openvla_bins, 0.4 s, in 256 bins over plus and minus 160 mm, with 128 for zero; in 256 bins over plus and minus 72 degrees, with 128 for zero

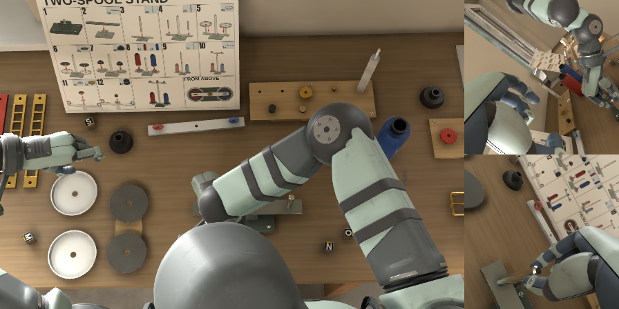R -56 92 1100, 1 34 94, -36 -87 32, 1, tips 12 30 105, 14 49 105, 6 38 58, -9 33 52. L -248 18 914, 42 22 88, -88 35 33, 28, tips 13 -11 90, 13 -67 91, 5 -36 62, -8 -34 55. Base. Camera 1935, -1 -35 -94

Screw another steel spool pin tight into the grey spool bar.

128 128 128 128 128 128 21 121 127 128 134 129 128 128 128 128 128 128 128 128 128 128 128 128 128 87 128 128 128 128 128 128 128 128 128 128 128 128 128 128 128
